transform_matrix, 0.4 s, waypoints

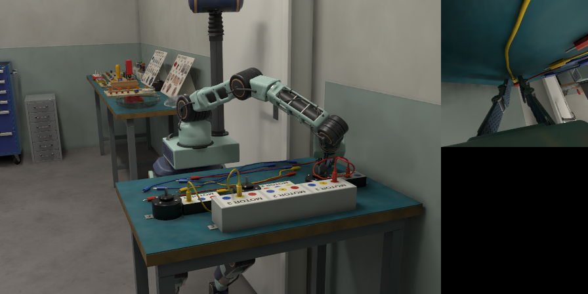R 452 344 845, -72 35 -60, -43 -90 -1, 22. Base. Camera 1827 -480 1333, -92 30 -26, 32 95 -2
matrix: 0.541 -0.430 -0.722 0.452 -0.252 -0.903 0.349 0.344 -0.802 -0.006 -0.597 0.845; gripper: 0.022
base: 0.000 0.000 0.000

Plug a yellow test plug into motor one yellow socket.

matrix: 0.538 -0.429 -0.726 0.452 -0.254 -0.904 0.345 0.345 -0.804 -0.001 -0.595 0.843
